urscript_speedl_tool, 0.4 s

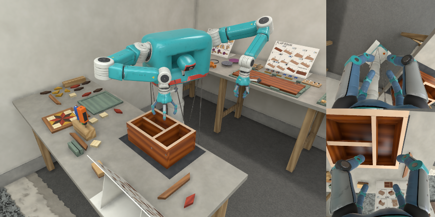R -4 669 1045, -1 100 1, 1 1 -100, 93, tips 0 -53 123, 53 0 123, 0 53 123, -53 0 123. L 472 693 1278, 0 100 -1, 44 -1 -90, 42, tips 0 28 123, 27 0 123, 0 -27 123, -28 0 123. Base. Camera 967, -1 52 85, 100 2 0

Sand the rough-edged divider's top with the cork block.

speedl(in_tool([0.072, -0.025, -0.042, 0.00, -0.02, -0.02]), a=5) # right
rq_move(69) # right
set_thumb([0.000, 0.000, 0.000]) # right
set_index([0.000, 0.000, 0.000]) # right
set_middle([0.000, 0.000, 0.000]) # right
set_ring([0.000, 0.000, 0.000]) # right
speedl(in_tool([0.000, 0.000, 0.000, 0.00, 0.00, 0.00]), a=5) # left
rq_move(171) # left
set_thumb([0.000, 0.000, 0.000]) # left
set_index([0.000, 0.000, 0.000]) # left
set_middle([0.000, 0.000, 0.000]) # left
set_ring([0.000, 0.000, 0.000]) # left
set_base([0.000, 0.000, 0.000])
